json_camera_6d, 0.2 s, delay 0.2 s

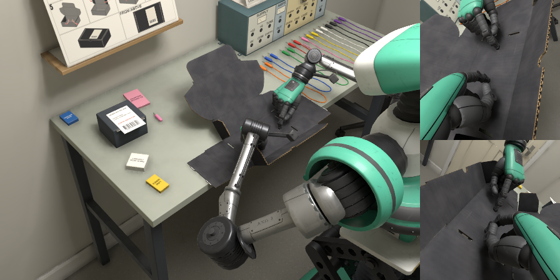R 250 -69 1540, -12 81 57, -70 34 -63, 0, tips 33 77 95, 28 87 126, 5 40 64, -10 37 59, -22 37 55. L 143 41 1423, -3 72 70, -13 69 -71, 0, tips 33 -78 94, 28 -113 120, 5 -40 64, -10 -37 58, -21 -37 55. Base. Camera 1862, 0 -73 -68
{"right": {"position": [0.250, -0.069, 1.540], "rotation": [0.706, 0.474, -0.526, -0.698, 0.338, -0.632], "gripper": 0.000, "thumb": [0.033, 0.077, 0.095], "index": [0.028, 0.087, 0.126], "middle": [0.005, 0.040, 0.064], "ring": [-0.010, 0.037, 0.059], "little": [-0.022, 0.037, 0.055]}, "left": {"position": [0.143, 0.041, 1.423], "rotation": [0.991, 0.110, -0.071, -0.128, 0.688, -0.715], "gripper": 0.000, "thumb": [0.033, -0.078, 0.094], "index": [0.028, -0.113, 0.120], "middle": [0.005, -0.040, 0.064], "ring": [-0.010, -0.037, 0.058], "little": [-0.021, -0.037, 0.055]}, "base": [0.000, 0.000, 0.000]}

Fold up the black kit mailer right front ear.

{"right": {"position": [0.284, -0.087, 1.517], "rotation": [0.578, 0.459, -0.675, -0.796, 0.134, -0.590], "gripper": 0.000, "thumb": [0.033, 0.078, 0.095], "index": [0.028, 0.103, 0.124], "middle": [0.005, 0.040, 0.064], "ring": [-0.010, 0.037, 0.058], "little": [-0.022, 0.037, 0.055]}, "left": {"position": [0.143, 0.050, 1.431], "rotation": [0.991, 0.112, -0.070, -0.127, 0.653, -0.746], "gripper": 0.000, "thumb": [0.033, -0.078, 0.095], "index": [0.030, -0.109, 0.122], "middle": [0.005, -0.040, 0.064], "ring": [-0.010, -0.038, 0.059], "little": [-0.022, -0.037, 0.055]}, "base": [0.000, 0.000, 0.000]}
